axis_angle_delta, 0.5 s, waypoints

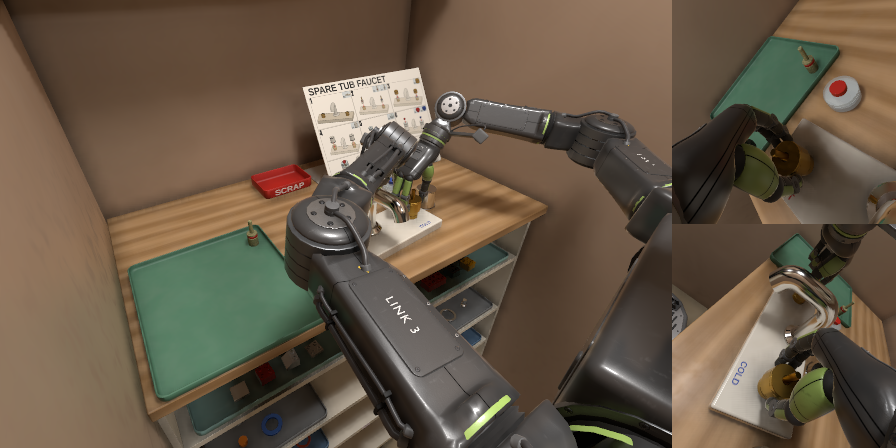R 514 -270 63, -1 0 -100, 16 99 0, 38, tips 15 20 125, 24 72 126, 6 73 127, -10 40 66, -21 39 59. L 536 -39 67, -1 0 -100, -53 -85 0, 38, tips 15 -19 125, 24 -72 126, 6 -71 126, -10 -41 66, -21 -39 59. Base. Camera 111 354 505, 60 -56 -57, -69 -72 -1

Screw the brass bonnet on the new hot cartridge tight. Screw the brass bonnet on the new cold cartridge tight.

right position: 0.0 0.0 0.0; rotation: -0.01 0.00 -1.00 39.8; gripper: 2.0; thumb: 0.2 2.3 -0.6; index: -0.1 -1.3 -0.4; middle: 0.0 -1.2 -0.5; ring: 0.0 0.0 -0.3; little: 0.1 0.0 -0.3
left position: 0.1 0.0 0.1; rotation: -0.01 -0.01 -1.00 39.8; gripper: 2.1; thumb: 0.2 -2.5 -0.6; index: -0.1 1.3 -0.3; middle: -0.1 1.0 -0.4; ring: 0.0 0.0 -0.3; little: 0.1 0.0 -0.3
